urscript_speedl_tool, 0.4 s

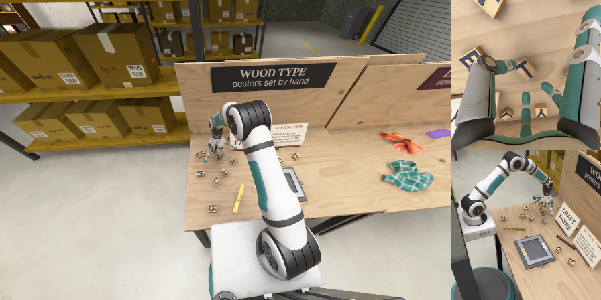R -47 774 629, 0 100 -1, -49 0 87, 62, tips 0 -39 147, 110 -35 132, 23 32 146, -23 32 146, -113 -37 129. Base. Camera 835, 0 77 64, 100 0 0

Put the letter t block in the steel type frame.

speedl(in_tool([0.003, 0.000, 0.024, -0.01, -0.01, 0.00]), a=5)
rq_move(154)
set_thumb([0.000, 0.000, 0.000])
set_index([0.000, 0.000, 0.000])
set_middle([0.000, 0.000, 0.000])
set_ring([0.000, 0.000, 0.000])
set_little([0.000, 0.000, 0.000])
set_base([0.000, 0.000, 0.000])
